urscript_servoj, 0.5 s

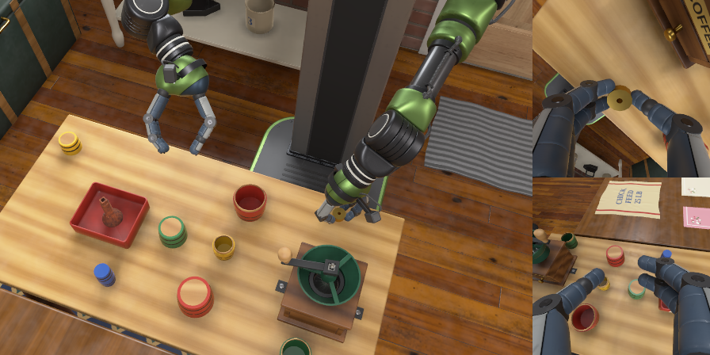R joints 21 -15 105 64 -83 28, 503 -205 265, 79 21 -57, 26 -97 0, 38, tips 0 -28 145, 12 27 146, -12 27 147. L joints -14 -6 82 28 -43 134, 441 96 78, 1 0 -100, 72 -70 0, 18, tips 0 18 145, 12 -15 146, -12 -18 147. Torso joints 840. Base. Camera 927 78 990, -49 -14 -86, -32 95 3
servoj([0.3642, -0.2622, 1.8377, 1.1114, -1.4429, 0.4891]) # right
rq_move(179) # right
set_thumb([0.000, -0.028, 0.145]) # right
set_index([0.012, 0.027, 0.146]) # right
set_middle([-0.012, 0.027, 0.147]) # right
servoj([-0.2406, -0.1129, 1.4267, 0.4967, -0.7460, 2.3374]) # left
rq_move(219) # left
set_thumb([0.000, 0.018, 0.145]) # left
set_index([0.012, -0.015, 0.146]) # left
set_middle([-0.012, -0.018, 0.147]) # left
set_torso([0.840])
set_base([0.000, 0.000, 0.0000])

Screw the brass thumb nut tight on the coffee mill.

servoj([0.3632, -0.2606, 1.8360, 1.1106, -1.4420, 0.4901]) # right
set_index([0.012, 0.028, 0.146]) # right
set_middle([-0.012, 0.027, 0.146]) # right
servoj([-0.2214, -0.1412, 1.8710, 0.3945, -1.1420, 2.5045]) # left
rq_move(250) # left
set_thumb([0.000, 0.006, 0.141]) # left
set_index([0.012, -0.006, 0.143]) # left
set_middle([-0.012, -0.007, 0.144]) # left
set_base([0.000, 0.000, 0.0002])
